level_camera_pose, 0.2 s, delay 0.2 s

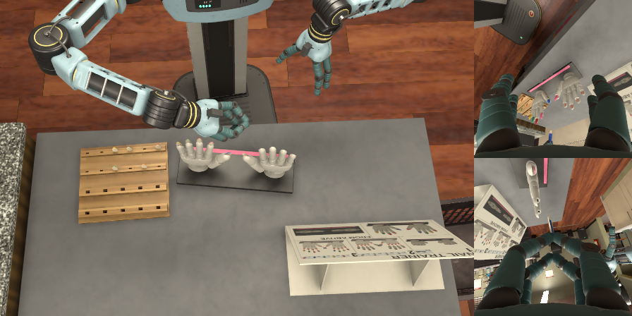R 2 1134 523, 76 63 14, -3 -18 98, 0, tips 19 -5 129, 19 6 130, -19 4 130, -19 -5 130. L 168 1170 686, -18 97 -18, 71 0 -71, 112, tips 18 66 131, 19 -66 131, -19 -66 131, -19 66 131. Base. Camera 1445, 0 93 36, 100 0 0
R501784381576563514497482598000t500500500i500500500m500500500r500500500 L542792422482597482571500429112t500500500i500500500m500500500r500500500 B500500500

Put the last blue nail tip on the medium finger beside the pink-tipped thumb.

R515794378578561513497482598000t500525483i500462469m500464469r500536470 L542792422481597482571500429112t500499500
